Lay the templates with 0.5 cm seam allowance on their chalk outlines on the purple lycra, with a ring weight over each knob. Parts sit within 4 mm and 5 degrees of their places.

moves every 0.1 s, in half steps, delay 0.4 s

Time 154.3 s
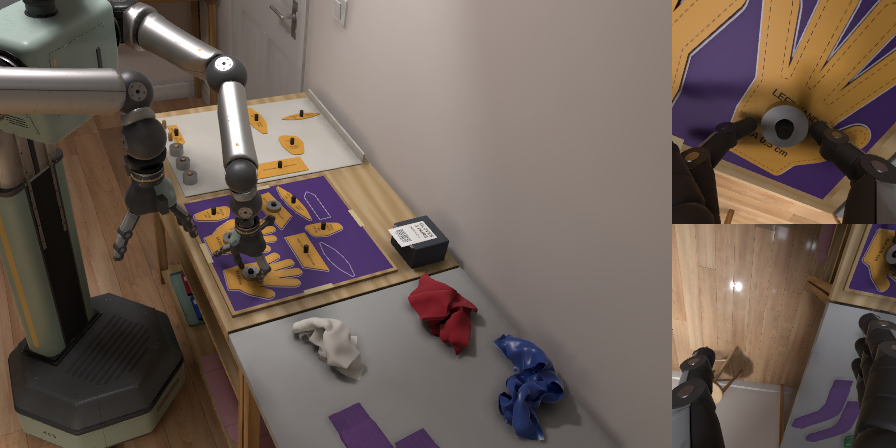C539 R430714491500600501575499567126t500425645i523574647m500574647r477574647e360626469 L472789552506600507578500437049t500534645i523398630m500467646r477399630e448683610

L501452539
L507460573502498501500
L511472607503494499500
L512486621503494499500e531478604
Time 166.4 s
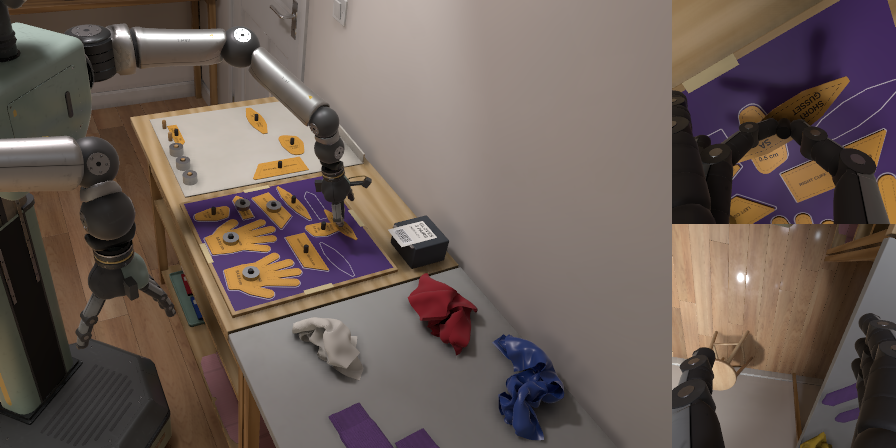C539 R429714434500600501575499566126t500425645i523574647m500574647r477574647e359627412 L528777594523597502491504400008t500514644i523411640m500488646r477422645e454673625

hold
hold
R497498505
hold
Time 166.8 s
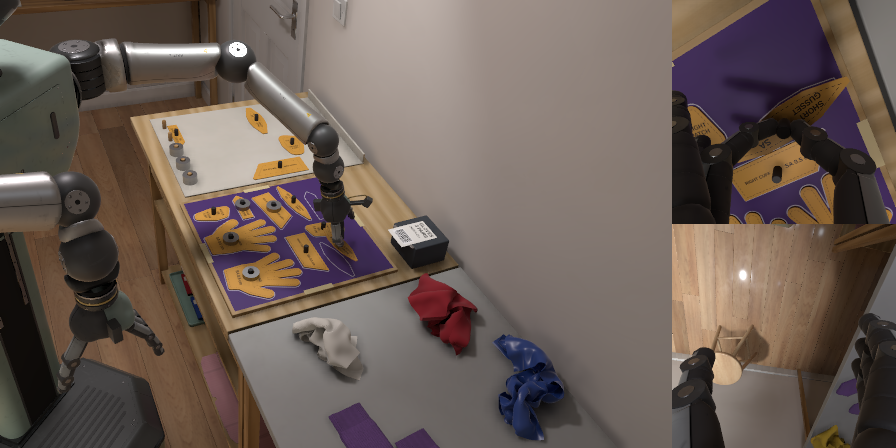C539 R428714415500600501575499566126t500425645i523574647m500574647r477574647e358627394 L528776575523597503491505401008t500514644i523411640m500488646r477422645e453673608

L498496495
hold
hold
hold
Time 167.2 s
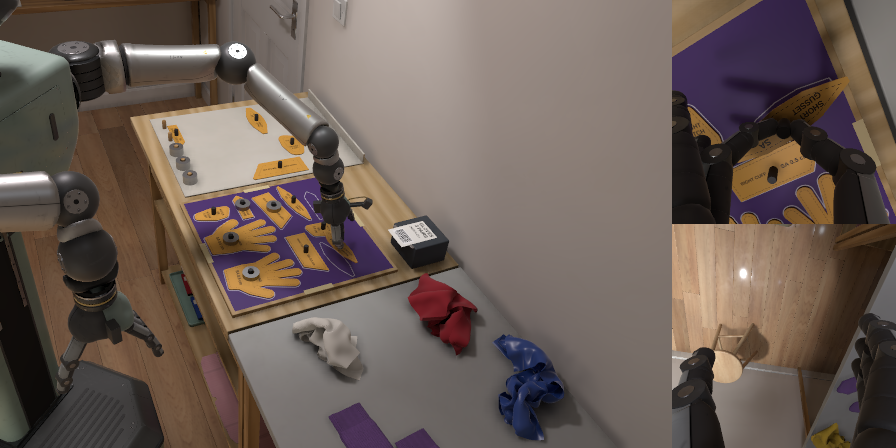C539 R428713415500600500575499566126t500425645i523574647m500574647r477574647e358627393 L528777575523597502491504400008t500514644i523411640m500488646r477422645e453673606

hold
L495508504
L493518505
L493530505
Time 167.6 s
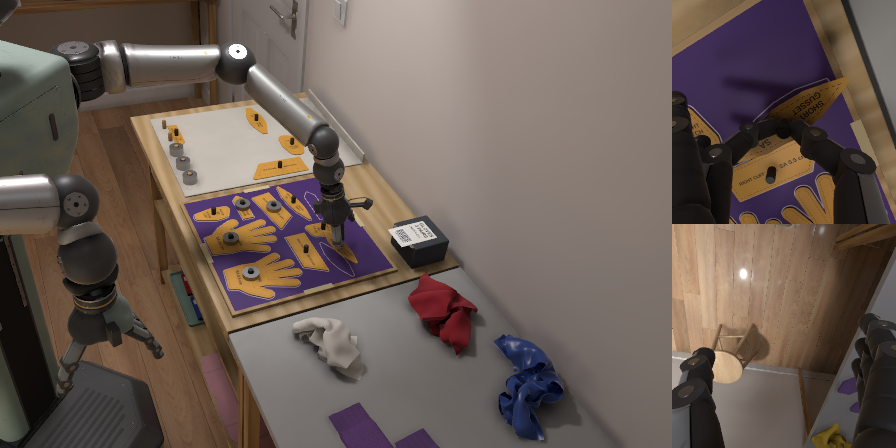C539 R428714414500600501575499566126t500425645i523574647m500574647r477574647e358627393 L528776574523597502491504401008t500514644i523411640m500488646r477422645e454673606

L493536505
L494538503
L497530501
L497522501
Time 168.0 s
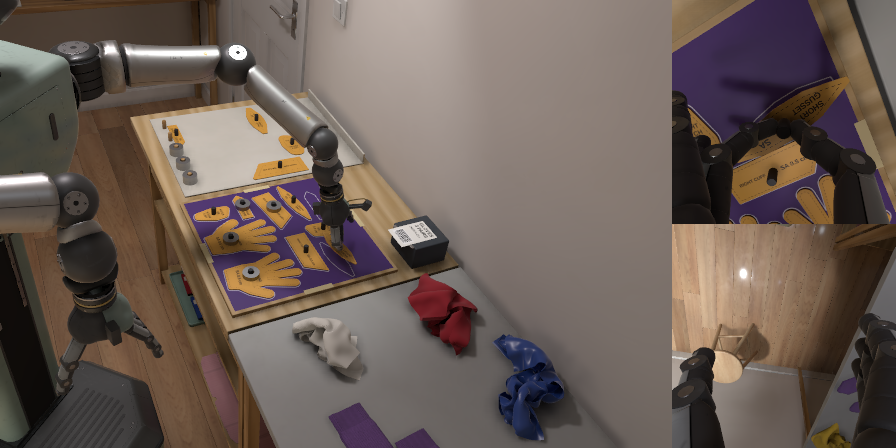C539 R428714414500600500575499566126t500425645i523574647m500574647r477574647e358627393 L528779575523597502491504401008t500514644i523411640m500488646r477422645e453674606

L497510501
L496504500
hold
hold
